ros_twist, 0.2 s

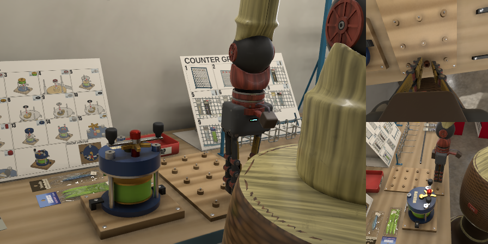R 231 -239 44, 0 0 -100, -72 -69 -1, 27. Camera 84 472 385, 36 -89 -28, -93 -38 2

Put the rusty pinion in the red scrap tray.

twist: {linear: {x: -0.001, y: 0.000, z: -0.011}, angular: {x: 0.00, y: 0.00, z: 0.00}}
gripper: {position: 0.027}
